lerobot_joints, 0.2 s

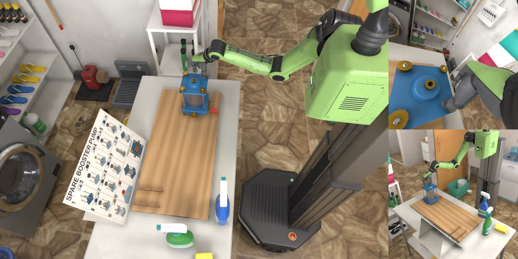R joints 15 21 97 -82 35, 550 -338 208, 0 0 -100, 82 -58 0, 29, tips 22 14 125, 15 71 125, 7 44 74, -10 40 66. Torso joints 909. Base. Camera 340 590 1169, 15 -52 -84, -98 -18 -7
{"j1.pos": 15.4, "j2.pos": 21.1, "j3.pos": 96.8, "j4.pos": -81.8, "j5.pos": 35.1, "grip.pos": 30, "thumb_x.pos": 21.5, "thumb_y.pos": 13.6, "thumb_z.pos": 125.0, "index_x.pos": 15.1, "index_y.pos": 71.3, "index_z.pos": 125.3, "middle_x.pos": 6.7, "middle_y.pos": 43.5, "middle_z.pos": 73.9, "ring_x.pos": -9.8, "ring_y.pos": 40.1, "ring_z.pos": 65.7, "t1.pos": 908.7, "forward.pos": 0.0, "left.pos": 0.0, "turn_left.pos": 0.0}

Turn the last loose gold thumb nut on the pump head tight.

{"j1.pos": 15.4, "j2.pos": 22.7, "j3.pos": 95.9, "j4.pos": -81.4, "j5.pos": 37.8, "grip.pos": 18, "thumb_x.pos": 19.0, "thumb_y.pos": 25.7, "thumb_z.pos": 124.0, "index_x.pos": 15.0, "index_y.pos": 70.7, "index_z.pos": 125.2, "middle_x.pos": 6.7, "middle_y.pos": 43.6, "middle_z.pos": 74.1, "ring_x.pos": -9.8, "ring_y.pos": 40.4, "ring_z.pos": 65.7, "t1.pos": 908.7, "forward.pos": 0.0, "left.pos": 0.0, "turn_left.pos": 0.0}
